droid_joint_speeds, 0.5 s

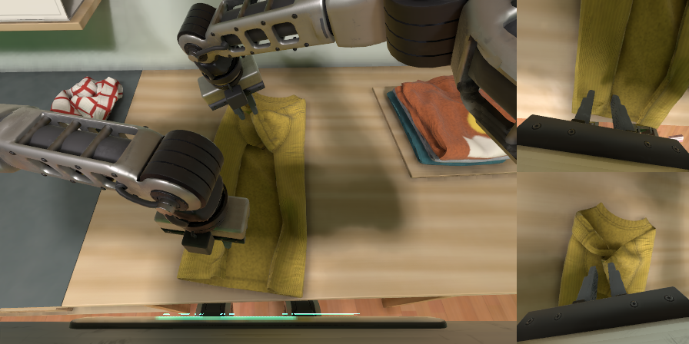R joints 93 -10 -119 58 -90 76 54, 521 24 853, 22 -27 -94, 23 -92 31, 20. L joints 66 30 -93 135 -115 94 97, 236 70 844, 0 0 -100, -14 -99 0, 30. Torso joints 396. Base. Head 0 58. Camera 109 0 1254, 53 0 -85, 0 -100 0

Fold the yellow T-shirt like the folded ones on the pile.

[0.14, 0.18, 0.11, 0.21, 0.05, -0.03, -0.39, 0.82, 0.03, -0.44, 0.08, -0.30, 0.10, 0.09, 0.11, 0.73, 0.000, 0.000, 0.000, 0.000, 0.00, 0.00]
